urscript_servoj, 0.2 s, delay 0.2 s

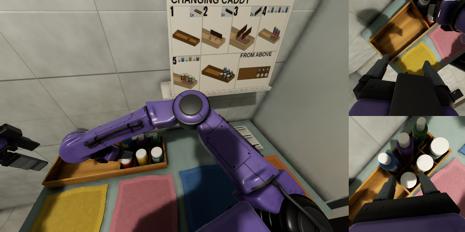R joints 112 -7 70 80 -47 -115 -8, 487 46 931, 30 -40 -86, -80 -61 0, 62. L joints 152 57 41 103 -24 -94 -6, 491 275 1063, 11 -24 -97, -90 -43 0, 94. Torso joints 685. Base. Head -25 42. Camera 126 -35 1408, 67 -31 -67, -42 -91 0
servoj([1.9569, -0.1205, 1.2155, 1.4016, -0.8226, -2.0040, -0.1310]) # right
rq_move(88) # right
servoj([2.6556, 0.9956, 0.7075, 1.7919, -0.4143, -1.6372, -0.0960]) # left
rq_move(0) # left
set_torso([0.685])
set_base([0.000, 0.000, 0.0000])
set_head([-0.4357, 0.7321])

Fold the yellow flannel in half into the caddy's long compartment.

servoj([1.9584, -0.1239, 1.2156, 1.3998, -0.8200, -2.0057, -0.1293]) # right
servoj([2.6588, 1.0003, 0.7063, 1.7938, -0.4149, -1.6392, -0.0961]) # left
set_base([0.000, 0.000, 0.0859])
